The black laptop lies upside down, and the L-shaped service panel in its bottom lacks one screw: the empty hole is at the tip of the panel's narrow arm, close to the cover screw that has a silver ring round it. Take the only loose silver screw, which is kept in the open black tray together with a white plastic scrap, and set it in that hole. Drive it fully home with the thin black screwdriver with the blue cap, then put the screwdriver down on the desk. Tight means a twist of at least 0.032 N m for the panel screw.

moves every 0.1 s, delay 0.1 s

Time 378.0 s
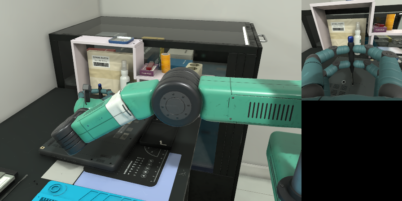C526 R458592449513500599599501487005t518489630i518510630m482510630r482489630e515557371

hold
R500499500
R500496500500499499500
R500494501500494499500
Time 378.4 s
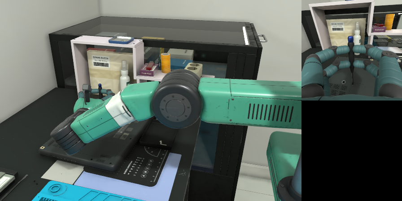C526 R458591449513500599599500487005t518489630i518510630m482510630r482489630e515556371

R500493501500487500500
R501495500500481500500
R501497500500477500500
R502498500500474500500
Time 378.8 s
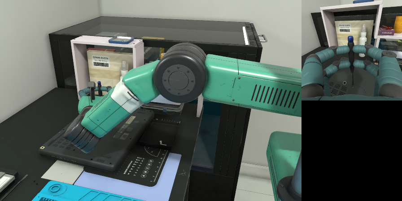C526 R457589449491499600600500509005t518489630i518510630m482510630r482489630e517539373

R502498501499470500500
R502498501499468500500
R502499501499467500500
R501500501500467500500
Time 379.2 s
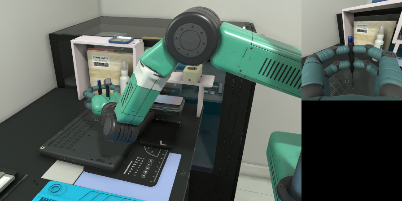C526 R457588449452500587587500548005t518489630i518510630m482510630r482489630e524524380

R501500501500467500500
R501500501500467500500
R501500501500466500500i499481487m499481487r499521485
R501500501500466500500
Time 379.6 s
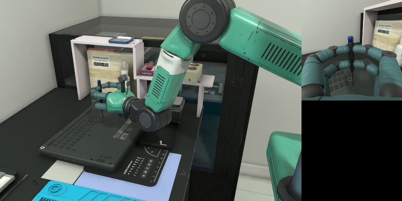C526 R456588448419500559559501581005t518489630i518510630m482510630r482489630e533519395

R500500502501466500500
R500499502501466500500
R500500502501466500500
R501500502500470500500
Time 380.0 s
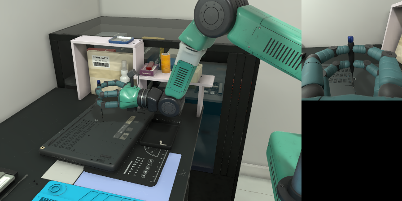C526 R456588447402500519519501598005t518489630i518510630m482510630r482489630e544521411

R500500502501476500500i499481487m499481487r499521485
R500500502501484500500i499481487m499481487r499521485
Ri499481487m499481487r499521485
R500500500500497501500i499481487m499481487r499521485
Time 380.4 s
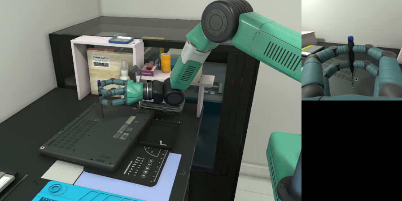C526 R456588447400501495495500600005t518489630i518510630m482510630r482489630e548526418

Ri499481487m499481487r499521485
Ri499481487m499481487r499521485
R500500501t501511493i499481487m499481487r499521485
R500503500i499481486m499481486r499521485
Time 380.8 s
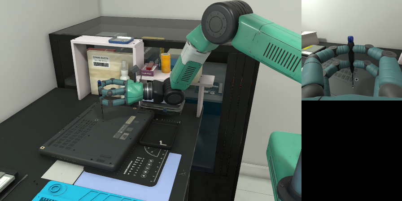C526 R456588447400500494494500600005t518489630i518510630m482510630r482489630e548527418

R500507500
R500508499
R499507499
R499505500
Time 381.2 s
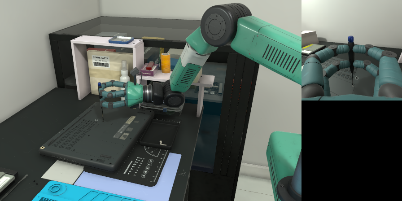C526 R456591447400500494494500600005t519489630i518510630m482510630r482489630e548529418

R500505500
R501503500500504500500
R501502499500510500500
R500502499500515499500
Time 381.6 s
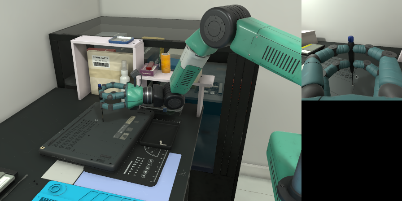C526 R456592447400499499499500600005t519489630i518510630m482510630r482489630e547528417

R500502499500517499500
R500502499500519499500
R500502499500520500500
R499502498500521500500
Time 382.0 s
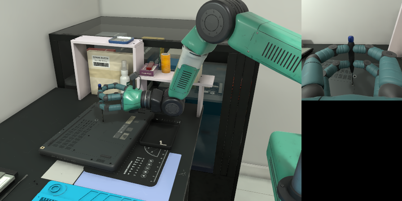C526 R456592447403500523523500597005t519489630i518510630m482510630r482489630e542524411

R499502499500521500500
R499502499500521499500
R500502499500520499500
R500502499499521500500
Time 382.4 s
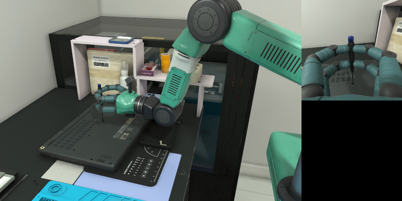C526 R456592448411500545545500589005t519489630i518510630m482510630r482489630e537523403

R499502499499521500500
R499502498500521500500
R499502499500521500500
R500502499500521500500
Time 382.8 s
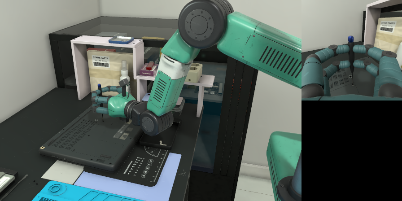C526 R456592448426500567567500574005t519489630i518510630m482510630r482489630e530522393

R499502499500521500500
R499502499500521500500
R499502499500521500500
R499502499499520500500
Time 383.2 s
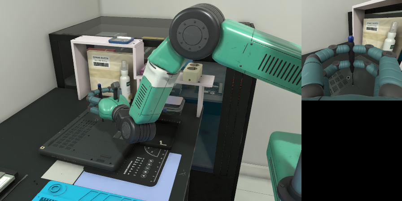C526 R457592448449499586586500551005t519489630i518510630m482510630r482489630e523526381

R499502499499520500500
R499502500500521500500
R499502499500521500500
R499502499500520500500
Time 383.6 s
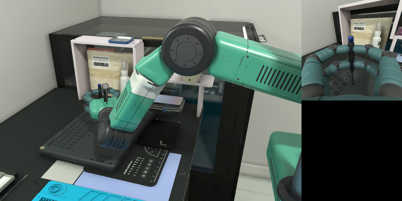C526 R457592449474499597597500526005t519489630i518510630m482510630r482489630e519534375

R500502500500520500500
R500502500500520500500
R499502500499519500500
R499502501499517500500
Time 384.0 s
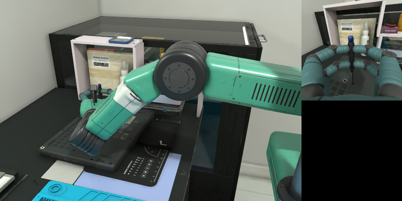C526 R458592449500500600600501500005t519489630i518510630m482510630r482489630e516546372

R499502501500514500500
R500502500500509499500
hold
R500502500500501500500
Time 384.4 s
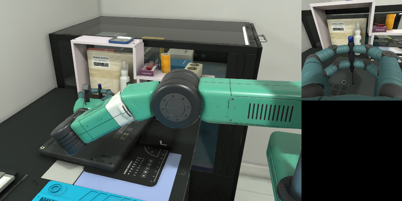C526 R458592449513500599599500487005t519489630i518510630m482510630r482489630e515558371

hold
hold
hold
R500499500t499510494i500480485m500480485r500520486
R500496501500499500500
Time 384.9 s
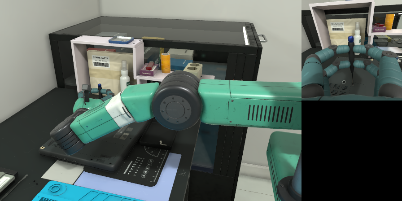C526 R458592449513500599599500487005t519489630i518510630m482510630r482489630e515558371

R500494501500494500500
R500493501501487500500
R501495500500481500500
R502497500500477500500
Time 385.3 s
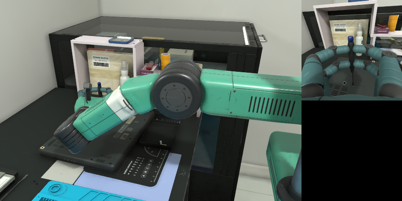C526 R457590449502499600600500498005t518489630i518510630m482510630r482489630e516544372

R502497500499474500500
R502498500500470500500
R502498500500468500500
R502500501499467499500
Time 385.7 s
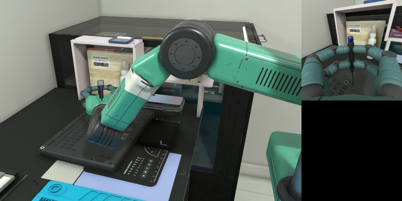C526 R457588449466499594594500534005t518489630i518510630m482510630r482489630e522527378

R501499501499467499500
R501500501500467500500
R501500500500467500500
R501500501500467500500
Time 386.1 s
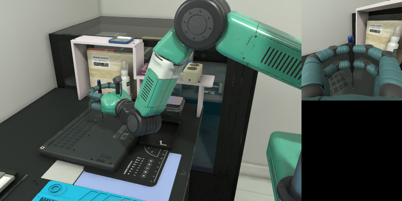C526 R456588448430500571571500570005t518489630i518510630m482510630r482489630e531520391

R501499501500466500500
R501500502500466500500
R500500502501466501500
R500500502501466501500
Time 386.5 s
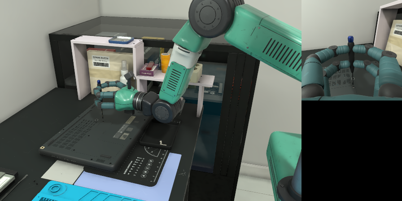C526 R456588447406501535535501594005t518489630i518510630m482510630r482489630e541520407

R500501502501469500500
R501500502501475500500
R501500502501484500500
R500500501500492500500
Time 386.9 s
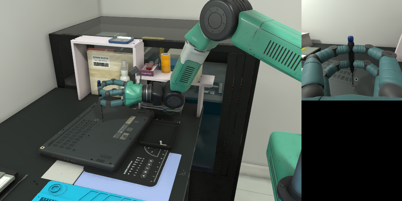C526 R456588447400500498498501600005t518489630i518510630m482510630r482489630e548526417

R499500500500497500500
hold
hold
R500504500
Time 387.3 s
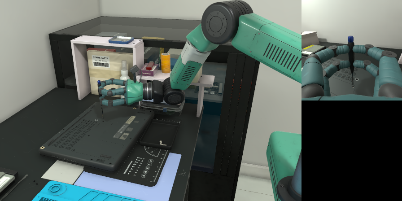C526 R456588447400500494494500600005t518489630i518510630m482510630r482489630e548527418

R500507500
R500509500
R500507500
R500505500
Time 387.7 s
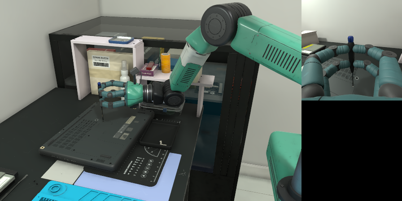C526 R456590447400500494494500600005t518489630i518510630m482510630r482489630e548528418

R500504500500501500500
R500502500500505500500
R500502500500510500500
R500502499500515500500
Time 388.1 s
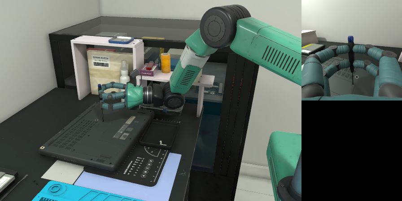C526 R456592447400500496496500600005t518489630i518510630m482510630r482489630e547529418

R500502499500518500500
R500502499500519499500
R500502499500520499500
R500502499500521500500
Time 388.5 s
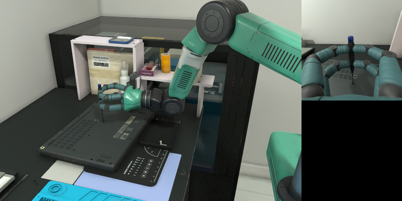C526 R456592447402500520520500598005t518489630i518510630m482510630r482489630e542524410

R500502499500521500500
R499502499500521500500
R499502499500521499500i500480484m500480484r500520487
R499502499500520499500
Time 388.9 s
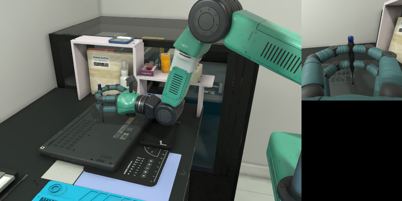C526 R456592448411499546546500589005t518489630i518510630m482510630r482489630e535522401

R500502499500521500500
R500502499500521500500
R499502498500521500500
R499502499500521500500
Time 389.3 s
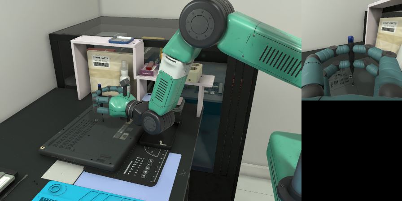C526 R456592448426500567567500574005t518489630i518510630m482510630r482489630e529523390

R499502499500521500500
R499502499499521500500
R499502499499521500500
R499502499500521500500
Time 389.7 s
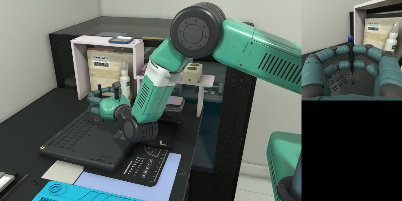C526 R457592448447500585585500553005t518489630i518510630m482510630r482489630e523526381

R499502499500520499500
R499502500500520500500
R500502500500520500500
R500502500500520500500
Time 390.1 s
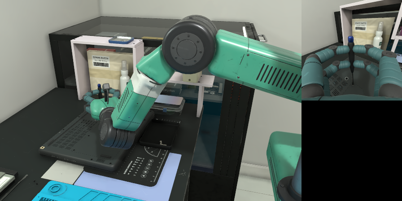C526 R457592449471499596596500529005t518489630i518510630m482510630r482489630e519534375

R499502500500520500500
R499502500500520500500
R499502500500519500500
R500502500499517500500
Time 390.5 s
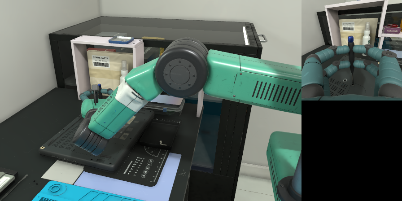C526 R457592449497499600600500503005t518489630i518510630m482510630r482489630e516546372

R500502500499514500500
R500502500500509500500
hold
Rt500509495i500480483r500519488
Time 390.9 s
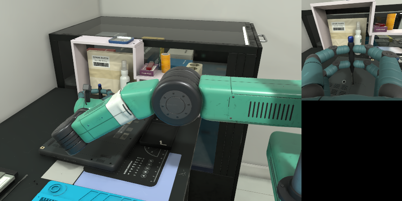C526 R458592449513500599599501487005t518489630i518510630m482510630r482489630e515558371

hold
hold
R500499501
R500496501500499499500
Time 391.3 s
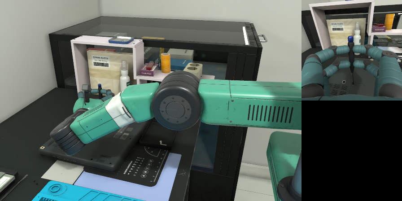C526 R458592449513500599599501487005t518489630i518510630m482510630r482489630e515558371

R500493501500494500500
R500492501500487500500
R501495500500481500500
R502498500500477500500
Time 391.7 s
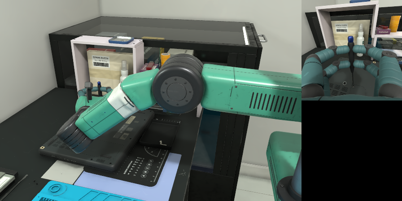C526 R457589449499500600600500501005t518489630i518510630m482510630r482489630e516544372

R502498500500473500500
R502498501500470500500
R502498501499468500500
R502499500499467500500
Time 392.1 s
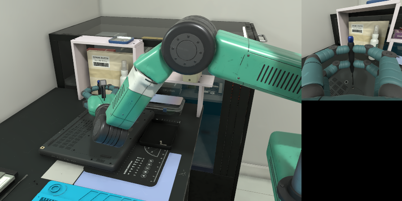C526 R457589449461499592592500539005t518489630i518510630m482510630r482489630e522527378

R501499500499467500500
R501500500500467499500
R501500501500467500500
R501500501500466500500
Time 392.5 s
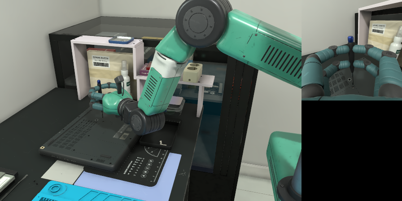C526 R456588448426500567567500574005t518489630i518510630m482510630r482489630e531519391

R501500502500466500500
R500500502501466500500
R500500502501466501500
R501500502501467501500
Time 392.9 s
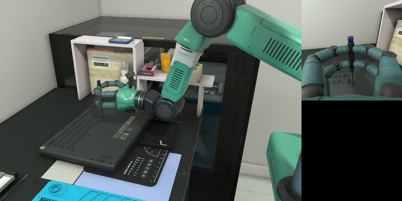C526 R456588447406500534534501594005t518489630i518510630m482510630r482489630e539519404

R501500502501470500500
R501500502501476500500
R500501502501483500500
hold
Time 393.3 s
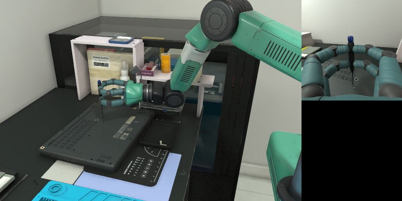C526 R456588447400500497497500600005t518489630i518510630m482510630r482489630e548526417

R500500500500497500500m500479483
hold
R500499500
hold
R499503500
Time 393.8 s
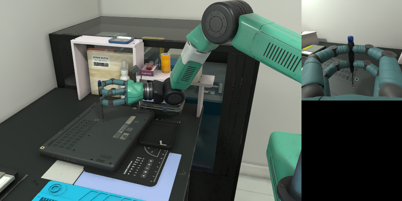C526 R456588447400500494494500600005t518489630i518510630m482510630r482489630e548527418

R499507500
R500509500
R500507500
R500506500
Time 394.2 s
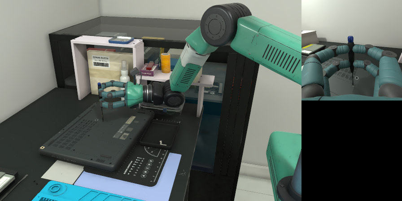C526 R456591447400500494494500600005t518489630i518510630m482510630r482489630e548529418

R500505500
R500503500500504500500
R501502499500509500500
R500502499500515500500
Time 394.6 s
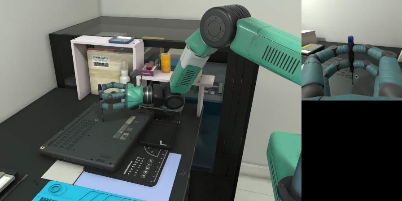C526 R456592447400500499499500600005t518489630i518510630m482510630r482489630e547528417

R500502499500518500500
R500502499500519499500
R500502499500520499500
R500502499500520499500
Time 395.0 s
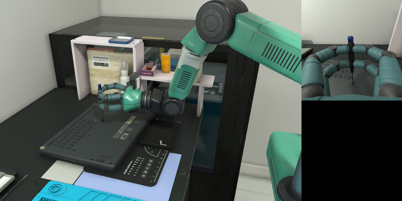C526 R456592447403500523523500597005t518489630i518510630m482510630r482489630e542524411

R500502499500521500500
R499502499500521500500
R499502498500521500500
R499502499500520499500
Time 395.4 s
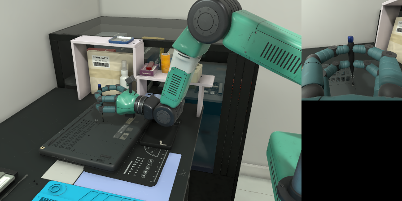C526 R456592448412499548548500588005t518489630i518510630m482510630r482489630e535522401

R500502499500521499500
R500502499500521500500
R499502498500521500500
R499502499500521500500
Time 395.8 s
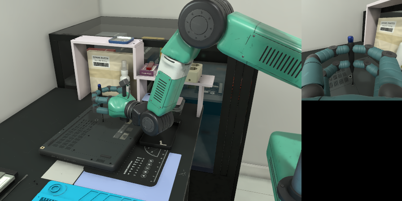C526 R456592448428499569569500572005t518489630i518510630m482510630r482489630e529523391

R499502499499521500500
R499502499499521500500
R499502499500521500500
R499502499500520500500
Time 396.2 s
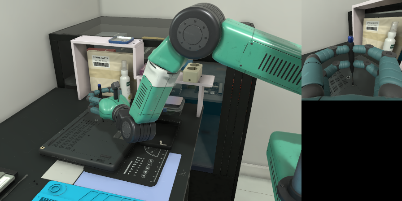C526 R457592448449500586586500551005t518489630i518510630m482510630r482489630e523526381

R500502499500520500500
R500502500500520500500
R499502499500521500500
R499502500499521500500
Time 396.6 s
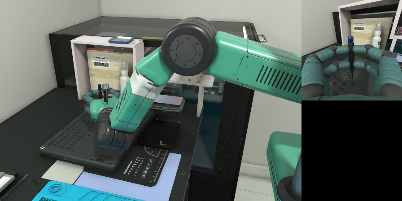C526 R457592448474499596596500526005t518489630i518510630m482510630r482489630e519533375

R499502500499520500500
R499502500500519500500
R499502500500519499500
R499502500500517499500
